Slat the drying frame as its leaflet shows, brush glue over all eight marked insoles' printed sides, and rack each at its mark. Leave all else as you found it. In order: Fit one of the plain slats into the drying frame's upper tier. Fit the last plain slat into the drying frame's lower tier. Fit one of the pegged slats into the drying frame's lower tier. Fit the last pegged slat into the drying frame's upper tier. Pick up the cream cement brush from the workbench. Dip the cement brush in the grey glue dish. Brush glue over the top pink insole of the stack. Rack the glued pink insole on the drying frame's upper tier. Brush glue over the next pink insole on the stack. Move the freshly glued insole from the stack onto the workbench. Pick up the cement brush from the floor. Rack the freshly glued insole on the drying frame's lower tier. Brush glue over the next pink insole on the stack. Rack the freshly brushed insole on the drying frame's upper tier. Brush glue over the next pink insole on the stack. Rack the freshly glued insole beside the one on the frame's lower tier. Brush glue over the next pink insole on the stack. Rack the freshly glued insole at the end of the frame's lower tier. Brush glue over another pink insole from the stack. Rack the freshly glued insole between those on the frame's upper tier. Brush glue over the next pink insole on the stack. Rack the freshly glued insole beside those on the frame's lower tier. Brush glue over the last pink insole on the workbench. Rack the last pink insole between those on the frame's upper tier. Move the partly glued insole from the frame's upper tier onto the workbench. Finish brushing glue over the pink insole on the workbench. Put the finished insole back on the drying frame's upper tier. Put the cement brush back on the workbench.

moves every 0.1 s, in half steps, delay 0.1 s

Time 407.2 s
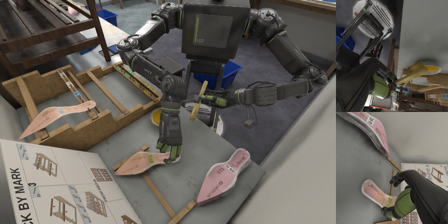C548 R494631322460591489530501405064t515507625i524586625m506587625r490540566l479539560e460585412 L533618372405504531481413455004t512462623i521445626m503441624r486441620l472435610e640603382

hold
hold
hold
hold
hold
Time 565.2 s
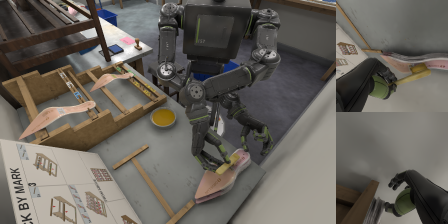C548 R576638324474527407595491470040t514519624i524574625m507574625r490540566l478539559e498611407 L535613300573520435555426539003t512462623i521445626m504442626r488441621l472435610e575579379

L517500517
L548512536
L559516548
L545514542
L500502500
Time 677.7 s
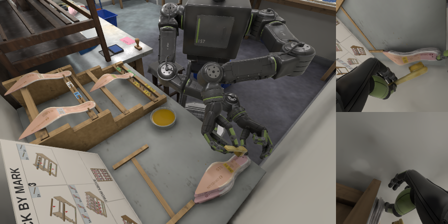C548 R575639321474527407595491471040t514519624i524574626m506574625r490540566l478539560e499611407 L545611312562522425564431532003t512461623i521444627m504442626r488443621l472435610e603575371

Rt510500500 L499538504
L485526492
L469510481
L457494473
L451484471
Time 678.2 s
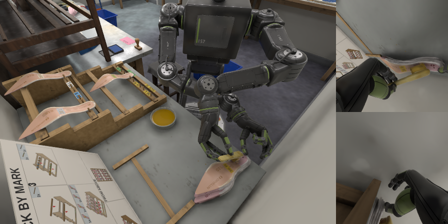C548 R575639321474527407595491470040t514519624i524574626m506574625r490540566l478539560e499611407 L540617309562522425564431533003t512461623i521445627m504442626r488442621l472435610e596578372

L459480474
L494490498
L525502520
L527506518
hold
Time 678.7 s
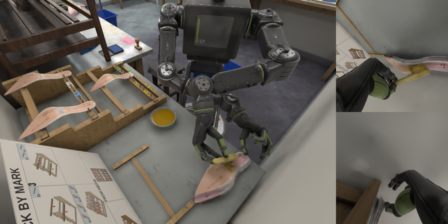C548 R575639321474527407595491470040t514519624i524574626m506574625r490540566l478539560e499611407 L539615308562522425564431532003t512461623i521445627m504442626r488442621l472435610e595578372

hold
hold
Rt510500501
hold
hold
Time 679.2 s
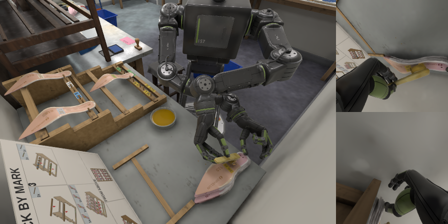C548 R575639321474527407595491470040t514519624i524574626m506574625r490540566l478539560e499611407 L539615308562522425564431532003t512461623i521445627m504442626r488442621l472435610e595578372

hold
L497498500
L508500507
L527506521
L525506517
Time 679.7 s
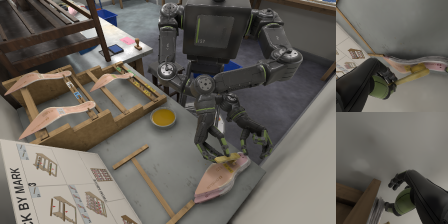C548 R575639321474527407595490470039t514520625i524574626m506574625r490540566l478539560e499611407 L541616310562522424565431532003t512461623i521445627m504442626r488442621l472435610e598578372

Rt510499500 L491500492
L459490474
L447482470
L460470476
Rt510500500 L488458495
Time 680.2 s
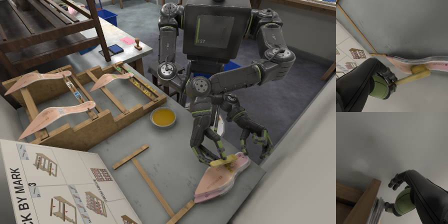C548 R575639321474527407595491470039t514520624i524574626m506574625r490540566l478539560e499611407 L534613305562522425564430532003t512461623i521445627m504442626r488442621l472435610e588577374

L509448508
L509438508501504498500
L499430504504508493500e503456503
L491430508506518484500
R496500502 L487436512508524478500
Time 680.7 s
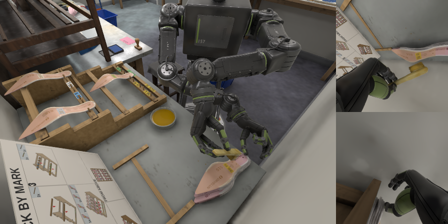C548 R575639321474527407595491470040t514520624i524574626m506574625r490540566l478539560e499611407 L534597306558520421562426526003t512461623i521444627m504442626r488443621l472435610e590568374

R497488500 L487446512511526475500
R497482500 L488456511511526475500
L488458511511526475500
Rt503499500 L487458512511526478500
Rt501499500 L487458512511526478500
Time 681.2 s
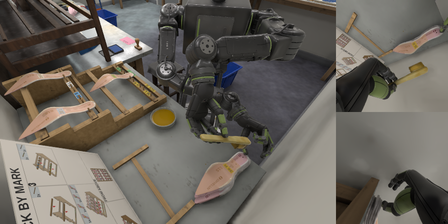C548 R574637321474528408595490470040t521519625i524574626m506574625r490540566l478539560e498610406 L530584308541518411546412504003t512461623i521444627m504442626r488443621l472435610e588560375

R500498503t499499500 L487456512511526475500
Rt498500500 L488458511511526475500
Rt497500500 L488458511511528475500
Rt497500500 L488458511510526477500
Rt496500500 L487456512510526477500
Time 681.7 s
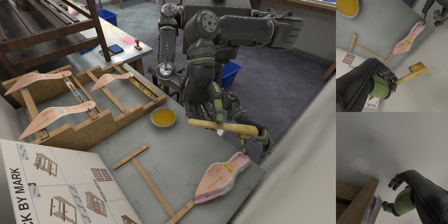C548 R575637321474528408595490470040t518519625i524574626m506574625r490540566l478539560e498610406 L526573310523521405523404485003t512461623i521444627m504442626r488443621l472435610e585553378

L488456511511526475500
L488458511511526475500
L488456511510526477500
L487458512510526477500
L486458509510526477500
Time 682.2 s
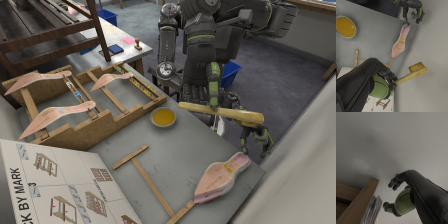C548 R575637321474528408595490470040t515519625i524574626m506574625r490540566l478539560e498610406 L522562313505528404495404472003t512461623i521444627m504442626r488443621l472435610e577546384

L488464508507522480500
L493476508506516487500
L498484506502510491500
L499488504502506494500
L500492503
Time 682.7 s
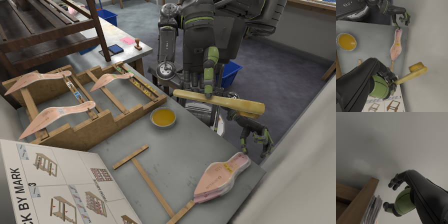C548 R575637321474528408595490470040t515519624i524574626m506574625r490540566l478539560e498610406 L519557314496533406479408468003t512461623i521444627m504442626r488443621l472435610e571543389

hold
L500498503498500499500
hold
hold
hold
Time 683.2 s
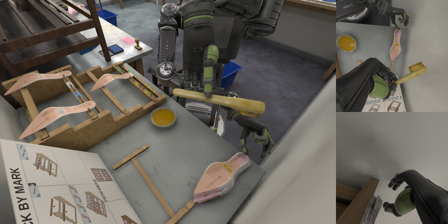C548 R575637321474528408595490470040t515519624i524574626m506574625r490540566l478539560e498610406 L519556314496533406478408468003t512461623i521444627m504442626r488443621l472435610e570543389

hold
L502498504
R503498503
hold
L502498504
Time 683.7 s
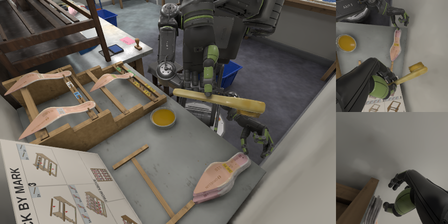C548 R575637321474528408595490470040t515519625i524574626m506574625r490540566l478539560e498610406 L519556314496533406478408468003t512461623i521444627m504442626r488443621l472435610e571543389

hold
hold
hold
R502484504t500492500i500508500m500508500
R503472505t500488500i500512500m500512500
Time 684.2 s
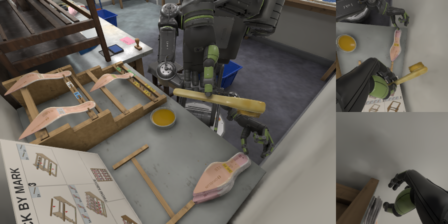C548 R575636321474528408595490470043t515518625i524575626m506576625r490540566l478539560e498609406 L519556314496533406478408468003t512461623i521444627m504442626r488443621l472435610e571543389

R499474504505504497500
R493482502511508494500
R489480498519514490500
R486476495525518487500
R484474497526518485500
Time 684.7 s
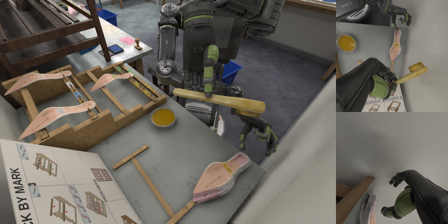C548 R573631321468542415591488460064t515507625i524586626m506586625r490540566l478539560e498605404 L519556314496533406478408468003t512461623i521444627m504442626r488443621l472435610e571543389

R481474497526518485500
R481476494527518484500e505460486
R480480493527520484500e504448483
R478482492527520487500e505448486
R479484490527518487500e508452488
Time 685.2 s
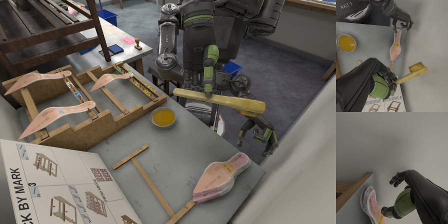C548 R567627319462566436580489441064t515507625i524586626m506586625r490540566l478539560e499594400 L519556314496533406478408468003t512461623i521444627m504442626r488443621l472435610e571543389

R479486487527520484500e512454489
R476490485527520484500e514458491
R473492482527518484500e511462494
R473494482526518485500e514466496
R475496483526518485500e521478497
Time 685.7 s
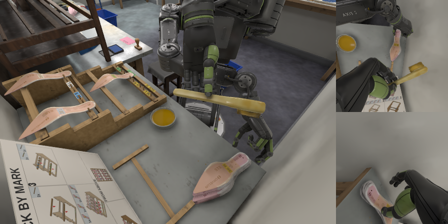C548 R560626315463585463567496425064t515507625i524586626m506586625r490540566l478539560e502583398 L519556314496533406478408468003t512461623i521444627m504442626r488443621l472435610e571543389

R476496485525518487500e524478500
R481496489518514489500e520482499
R488496492511508494500e514488502
Re510496501
hold
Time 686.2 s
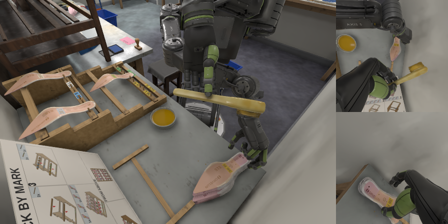C548 R556626313467592480558503419064t515507625i524586626m506586625r490540566l478539560e506579398 L519556314496533406478408468003t512461623i521444627m504442626r488443621l472435610e571542389

hold
hold
hold
hold
hold
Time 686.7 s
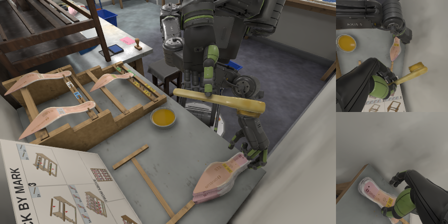C548 R556626313467592480558503419064t515507625i524586626m506586625r490540566l478539560e506579398 L519556314496533406478408468003t512461623i521444627m504442626r488443621l472435610e571542389

hold
hold
hold
hold
hold
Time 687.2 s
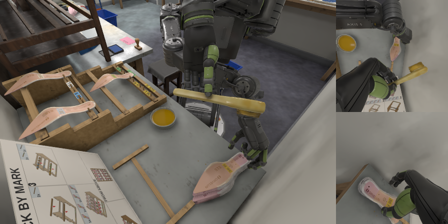C548 R556626313467592480558503419064t515507625i524586626m506586625r490540566l478539560e506579398 L519556314496533406478408468003t512461623i521444627m504442626r488443621l472435610e571542389

hold
hold
hold
hold
hold
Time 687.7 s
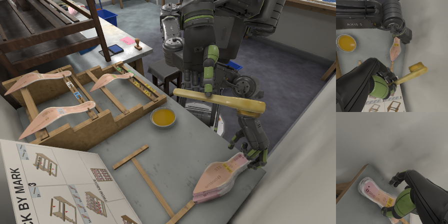C548 R556626313467592480558503419064t515507625i524586626m506586625r490540566l478539560e506579398 L519556314496533406478408468003t512461623i521444627m504442626r488443621l472435610e571542389

hold
hold
hold
hold
hold
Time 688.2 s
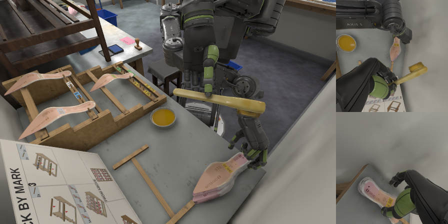C548 R556626313467592480558503419064t515507625i524586626m506586625r490540566l478539560e506579398 L519556314496533406478408468003t512461623i521444627m504442626r488443621l472435610e571542389

hold
hold
hold
R494514498500502500500
R488532492
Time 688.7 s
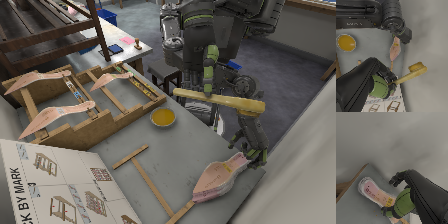C548 R556627313467592480558503419064t515507625i524586626m506586625r490540566l478539560e507579398 L519556314496533406478408468003t512461623i521444627m504442626r488443621l472435610e571542389

R484542488
R484540488499500502500
R487532494
R491522498
R494510500
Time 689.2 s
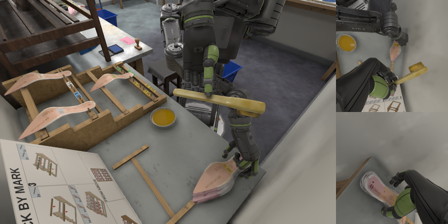C548 R552637310466592480558503418064t515507625i524586626m506586625r490540566l478539560e508585399 L519556314496533406478408468003t512461623i521444627m504442626r488443621l472435610e571542389

hold
R500498503
hold
hold
Rt501514500i497489500m498490500
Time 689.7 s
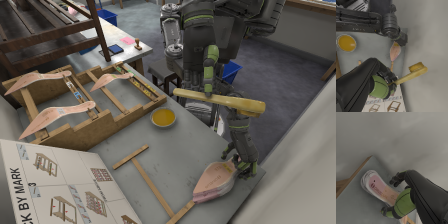C548 R552638310466592480558503418064t515507625i524586626m506586625r490540566l478539560e508585399 L519556314496533406478408468003t512461623i521444627m504442626r488443621l472435610e571542389

Rt502515500m498491500
Rt501513500i498489500m498491500
Ri500493500m499492500
Rt500505500i500491499m500492500
Rt501508499i500491499m500491500
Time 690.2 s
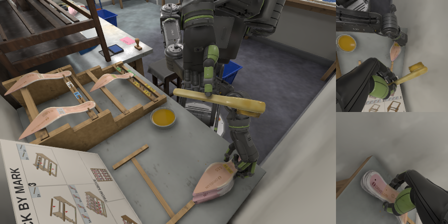C548 R552638310466592480558503418041t517518625i521574626m504575626r490540566l478539560e508585399 L519556314496533406478408468003t512461623i521444627m504442626r488443621l472435610e571542389

Rt501512498i500492499m500490499
Rt501513498m500489498
Rt500515497m500488496
Rt500517497m500489496
hold
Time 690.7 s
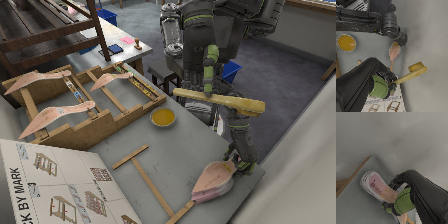C548 R552638310466592480558503418039t517517625i521572626m503571626r490540566l478539560e508585399 L519556314496533406478408468003t512461623i521444627m504442626r488443621l472435610e571542389

hold
hold
R499484502
R496470505
R481460515500490500500
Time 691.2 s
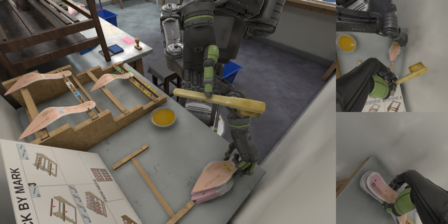C548 R552635310466592480558503418039t517518625i521572626m503571626r490540566l478539560e507584399 L519556314496533406478408468003t512461623i521444627m504442626r488443621l472435610e571542389

R462460528499478502500e419486498
R444474536499470502500e396496510
R435492544499464502500e387504520 L499498504500502500500
R432502547498462499500 L503502508504504501500
R432506547498462499500 L507506517507510501500
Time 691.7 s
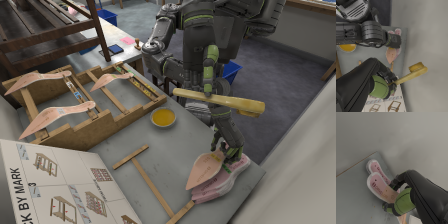C548 R538630319473591470578503438039t517518625i521572626m503571626r490540566l478539560e480583402 L519557315494535406478408467003t512461623i521444627m504442626r488443621l472435610e572543388

R435508547499462502500 L512512529510518504500
R434514546499462502500 L515522540516524506500e573496465
R435516544499462502500 L519526546519528506500e572498470
R436520543499462502500 L517526547520530504500
R446530535499468502500 L515528547522532506500
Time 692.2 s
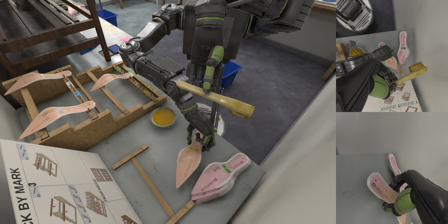C548 R520634330485591461595503469039t517518625i521572626m503571626r490540566l478539560e458589413 L521563325472546416473412460003t512461623i521444627m504442626r488443620l472435610e590543380

R459538525500478500500 L514528544522532506500
R480536514500488500500 L516530543522532506500
R495528506 L514530544522532506500
R502514501 L516528546522532506500
L514528544520530504500
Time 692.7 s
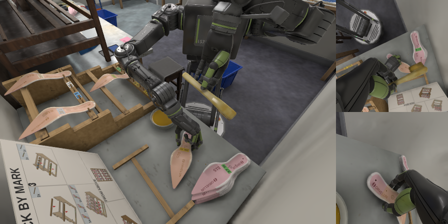C548 R515643334489591459598503480039t517518625i521572626m503571626r490540566l478539560e455594418 L524573337447559439465419453003t512461623i521444627m504442626r488443620l472435610e604550375

L513530543519530506500
L513534543519530509500
L516538543518532510500
L516540543516532512500
L514542542517530514500
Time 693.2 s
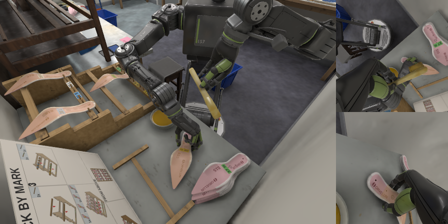C548 R515643334489591459598503479039t517518625i521572626m503571626r490540566l478539560e455594418 L526583350429562468457424451003t512461623i521444627m504442626r488443620l472435610e614561372

L514546539514528517500
L515548537511528520500
L515552537509528524500
L515554534508524528500
L515558534508522528500
